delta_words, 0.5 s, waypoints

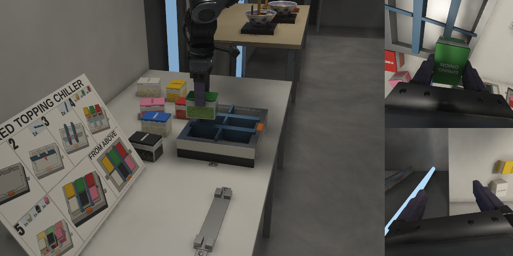R 27 298 1653, 0 100 0, -14 0 -99, 94. L 18 431 1002, 0 100 0, -21 0 -98, 56. Base. Camera 594, -1 47 88, 100 2 0

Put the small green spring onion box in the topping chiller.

R right 0 L right 24 down 10 away 50 tipaway 1 cw 5 close 10 B500500500
